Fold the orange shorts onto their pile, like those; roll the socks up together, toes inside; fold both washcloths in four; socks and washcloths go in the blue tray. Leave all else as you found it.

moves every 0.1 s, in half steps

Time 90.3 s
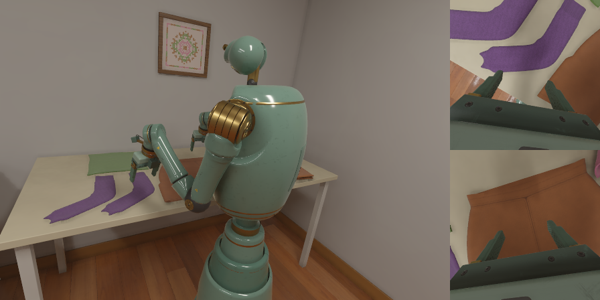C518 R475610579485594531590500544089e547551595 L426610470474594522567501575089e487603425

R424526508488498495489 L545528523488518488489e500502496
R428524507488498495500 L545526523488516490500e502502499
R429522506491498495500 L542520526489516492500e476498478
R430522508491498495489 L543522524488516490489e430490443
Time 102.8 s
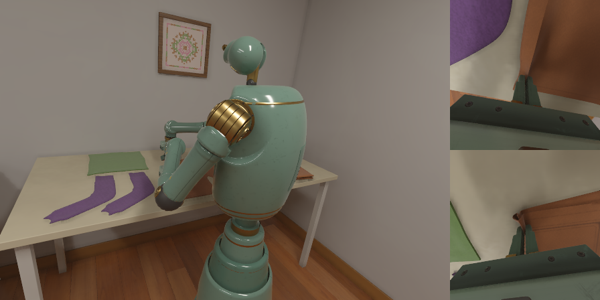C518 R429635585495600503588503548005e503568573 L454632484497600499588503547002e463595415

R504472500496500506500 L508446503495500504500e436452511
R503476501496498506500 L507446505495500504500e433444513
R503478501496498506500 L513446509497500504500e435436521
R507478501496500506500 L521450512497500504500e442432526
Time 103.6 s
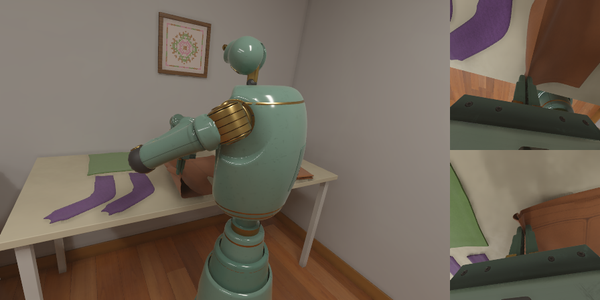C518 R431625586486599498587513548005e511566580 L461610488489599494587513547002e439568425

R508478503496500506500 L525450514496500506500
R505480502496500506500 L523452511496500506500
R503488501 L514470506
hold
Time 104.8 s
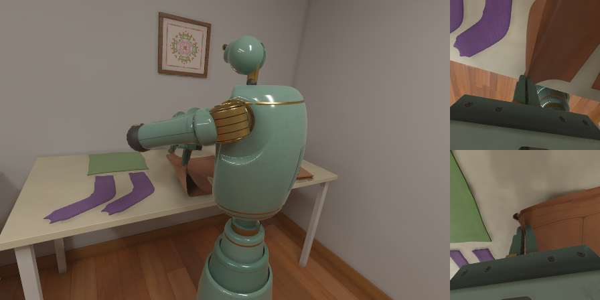C518 R433622587483598496586517547005e515565583 L465601491485599492587517547002e436555434

B490489500
B485484500
R504498500 B481480500
B477476500
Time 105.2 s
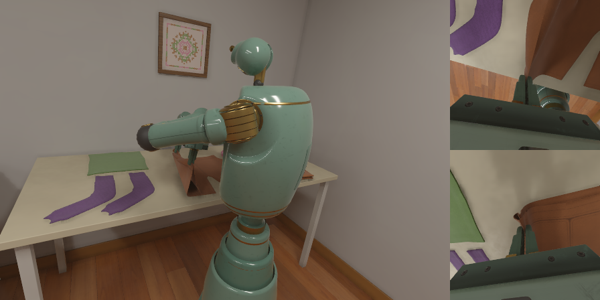C518 R441621591482598496586517547005e523565587 L473601495485599491587517547002e444555438

B473471500
B471469500
L503498501 B469468500
B468467500
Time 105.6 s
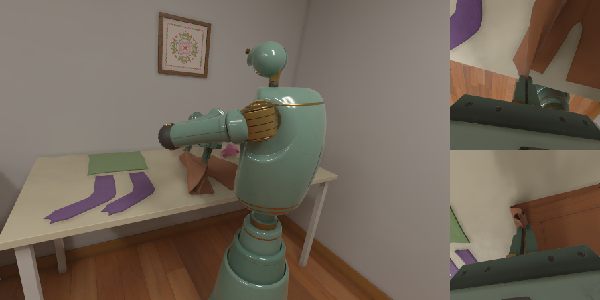C518 R457622599482598496586517547005e539565595 L490601503485599491587517547002e461555446

B468466500
B470467500
B471469499
B472470499
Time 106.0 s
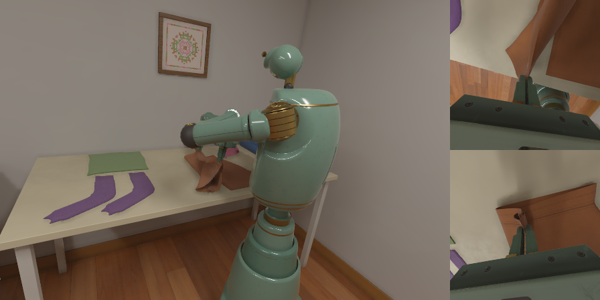C518 R473622607482598496586518547005e557566604 L505601511485599491587517547002e478555455

B476474500
B480478500
B484483500
B488488500
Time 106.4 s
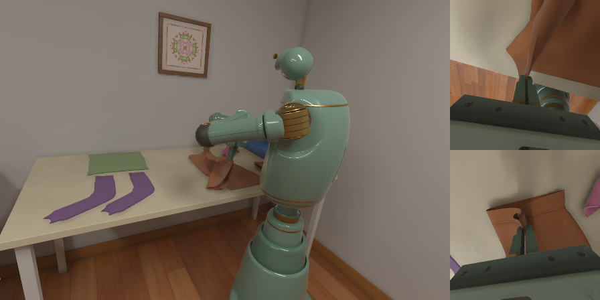C518 R487622615482598496586518547005e569566610 L519601519485599491587517546002e490555462

B493493500
hold
hold
hold
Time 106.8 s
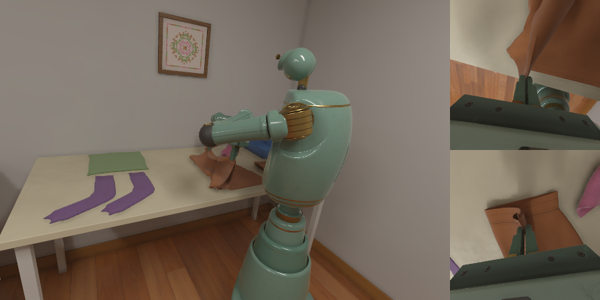C518 R489622616482598496586517547005e571566612 L521601520485599491587517547002e492555463

hold
hold
hold
hold
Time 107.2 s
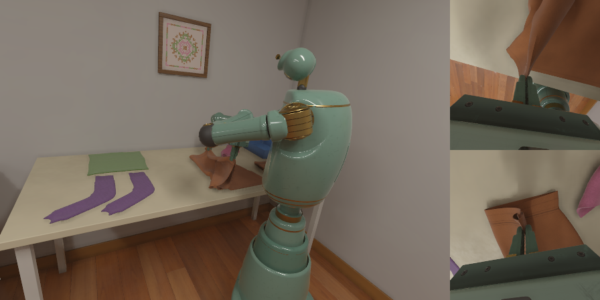C518 R489622616482598496586517547005e571566612 L521601520485599491587517547002e492555463

hold
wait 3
R499498498
R496498497 L496500497 B499499500
R494498496 L494500496 B497497500
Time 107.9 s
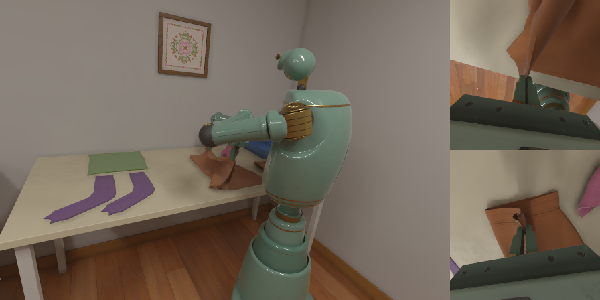C518 R488622616482598496586517547005e570566611 L521601520485599491587517547002e492555463

R494498496 L493498495 B496496500
R491498495 L490498494 B496495500
R487500491 L487498491 B495494500
R482500491 L482500491 B493493500
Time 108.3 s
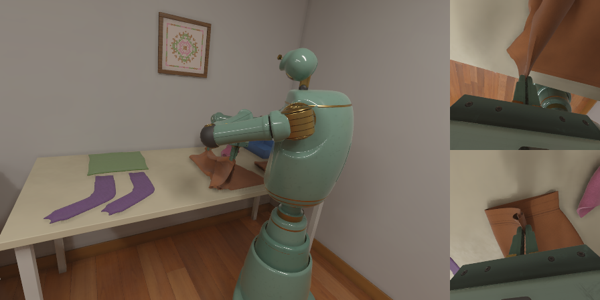C518 R488622616482598496586517547005e571566612 L521601520485599492587517547002e494555462

R482498491 L481500489 B492492500
R481496489 L481498489 B492492501
R478498486 L478498486 B491491501
R475500486 L475500486 B490490500
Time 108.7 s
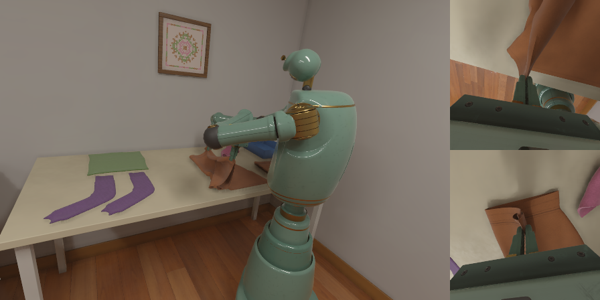C518 R488621615483598496586517547005e570565611 L521601519485599492587517547002e497555459

R475500486 L476500487 B489489500
R473498486 L475498486e497510477 B489489500
R473498486 L474498484 B489489500
R470498484 L470500484 B489488500
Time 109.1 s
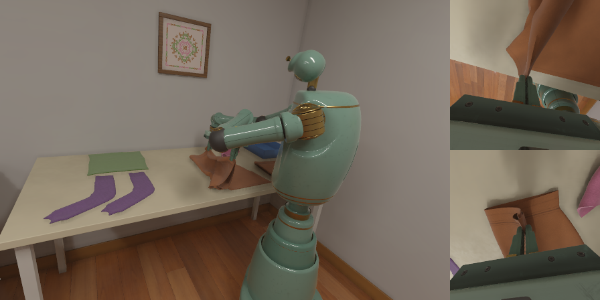C518 R489622615482598496586517547005e570565610 L521601519486599492587517547002e503557457

R472498485 L472500485 B489488501
R473498486 L473498486 B488488501
R473498486 L472498485 B489489500
R474498484 L474498484 B489489500
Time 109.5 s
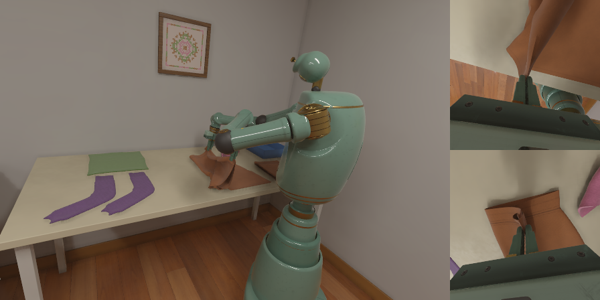C518 R489622615483598496586517548005e570563608 L521601519486599492587517547002e508557455

R475498486 L475500486 B490490500
R477498489 L479498488 B491490500
R477498489 L478498486 B491490500
R481498489 L481498489 B492492501
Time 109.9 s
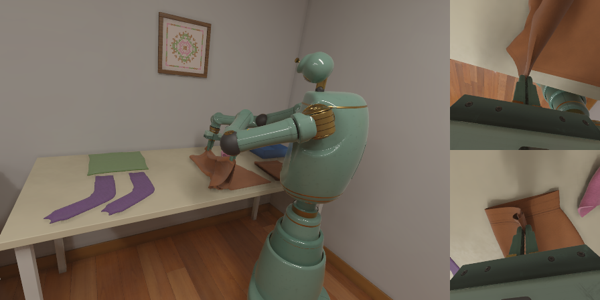C518 R489622615483598496586517548005e570561606 L521601519486599492587517547002e513558454

R483498488 L482500491e502508490 B492493500
R484498490 L484500490e503508492 B493493500
R488498493 L489500492e503504492 B495494500
R491500495 L491498495e502502495 B496496500
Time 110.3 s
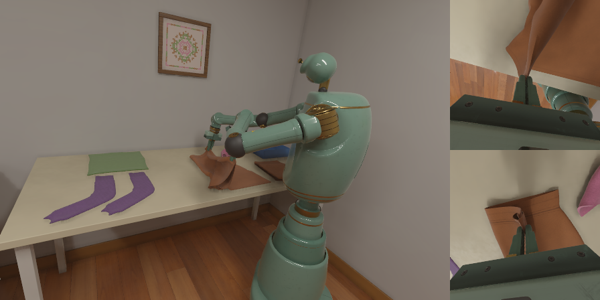C518 R489622615482598496586517548005e569559604 L522601519486599492587517547002e518559453

R493500495 L491498495 B497497500
R496498497
hold
hold
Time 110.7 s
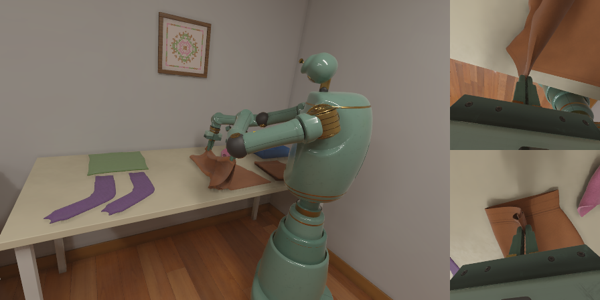C518 R489622615482598496586517548005e569558603 L521601519486599492587517547002e519559453

hold
hold
hold
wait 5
R501500502500500504500 L522504514498500501500
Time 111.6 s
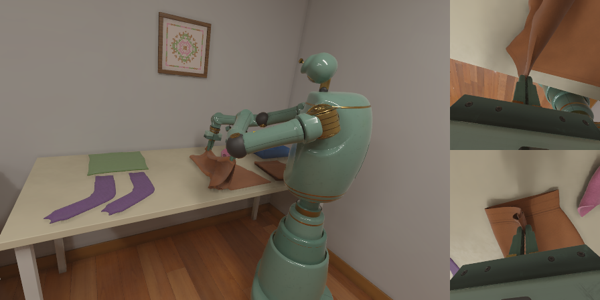C518 R489622615482598496586517548005e569558603 L521601519486599492587517547002e519559453

R503502505500500509500 L545508527495500504500
R503502510499500512500 L554506533494500505500
R502502508499498512500 L554506533495500504500
R501502506501498511500 L553508532495502504500e509496554
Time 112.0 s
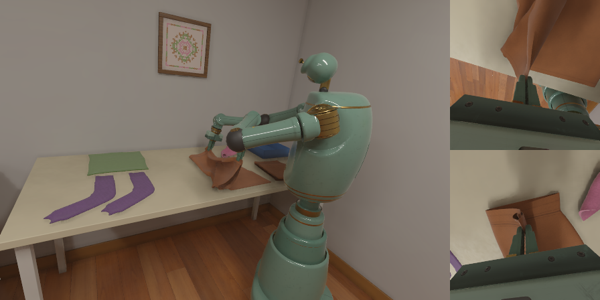C518 R489622616476597496585523548005e574562607 L530602525482598488586521546002e519556464

R502502504501500511500 L553508532495502503500
R503502505499500512500 L553508532495500503500
R504502507499500512500 L551510531495500504500
R503502505499498512500 L546518526495500504500
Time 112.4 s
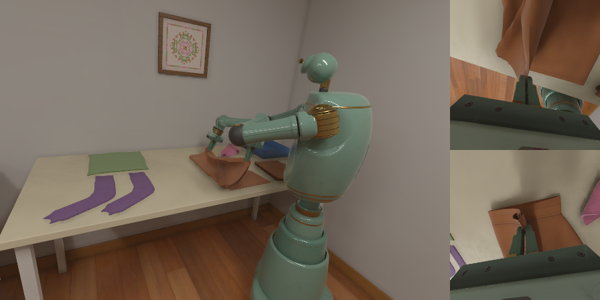C518 R489623618469595496582529548005e579565611 L542604532479597484586526545002e522554477

R504506505498498510500 L540526523495500504500e525516541
R504506505498498510500 L537532522497502504500
R504506505499500512500 L536532523496502506500
R504506505497500513500 L535532521496500506500
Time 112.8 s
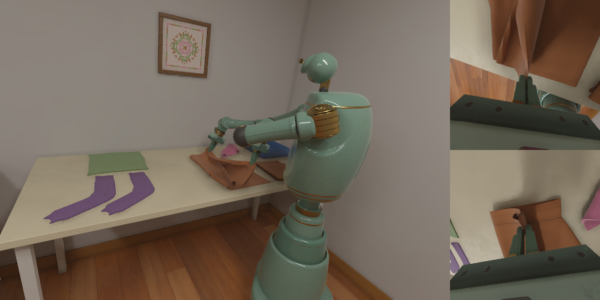C518 R490625619461592495579537549005e584568613 L551611538475595481585531543002e528558486

R505508506496498511500 L537532520495500504500
R503506505498498510500 L537532520495500504500
R504506503499498512500 L535532521496500506500
R504508505497498513500 L529532519498500505500e537528526
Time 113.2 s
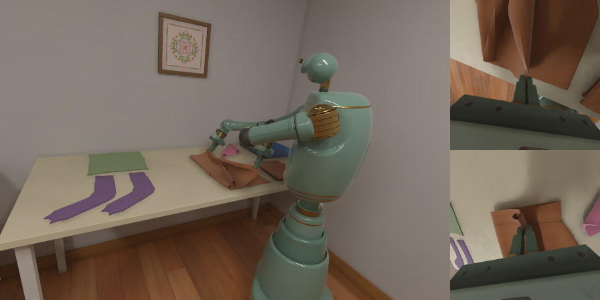C518 R490626620455589493576543549005e588570615 L558618542472593477583535542002e535561494

R507512505495498512500 L526532516497502504500
R504510505493498512500 L522534514495502504500
R504510505495498512500 L521534512495500504500
R507512505495498512500 L522534514497500504500
